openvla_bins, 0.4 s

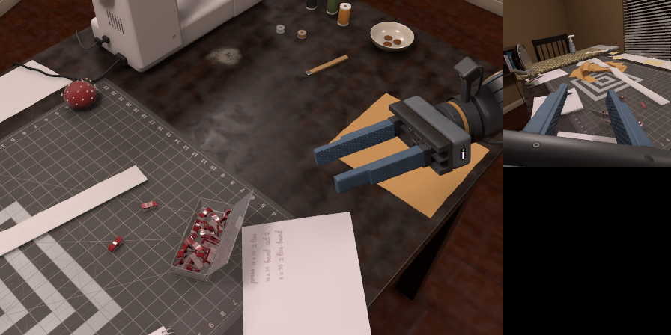R 110 1 723, -93 34 -10, -28 -51 81, 61. Camera 1682, 0 -64 -77

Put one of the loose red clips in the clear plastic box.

66 140 156 147 111 76 69
